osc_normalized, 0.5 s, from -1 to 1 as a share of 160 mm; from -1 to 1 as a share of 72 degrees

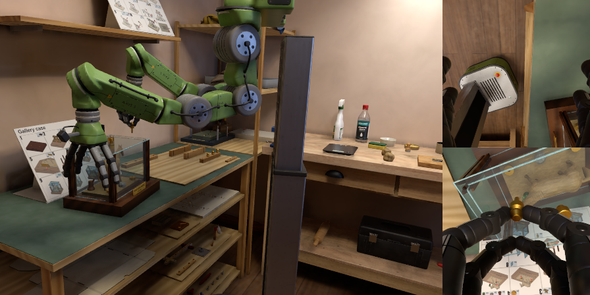R 500 -4 1119, 18 -11 -98, 46 89 -1, 7, tips 18 -11 147, 18 13 146, -18 4 146, -18 -6 146. L 440 450 1045, 0 0 -100, 92 -39 0, 126, tips 18 74 147, 18 -74 147, -18 -74 147, -18 74 147. Base. Camera 0 1332 1356, 10 -97 -23, -99 -11 4

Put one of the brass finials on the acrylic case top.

[0.042, 0.739, -0.075, 0.003, -0.004, 0.033, 1.00, 0.000, 0.000, 0.000, 0.000, 0.000, 0.000, 0.000, 0.000, 0.000, 0.000, 0.000, 0.000, 0.000, 0.000, 0.000, 0.000, 0.000, 0.000, -1.00, 0.000, 0.000, 0.000, 0.000, 0.000, 0.000, 0.000, 0.000, 0.000, 0.000, 0.000, 0.000, 0.000, 0.000, 0.000]
